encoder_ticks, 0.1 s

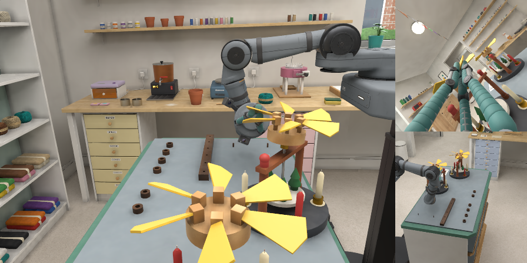R joints -10 14 88 110 20 145 -69, 462 276 1062, 0 91 41, 99 6 -14, 7. Torso joints 822. Base. Camera 526 959 1256, 11 -94 -33, -99 -10 -4
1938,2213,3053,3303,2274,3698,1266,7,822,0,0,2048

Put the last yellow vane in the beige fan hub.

1938,2213,3052,3305,2276,3695,1267,17,822,0,0,2048
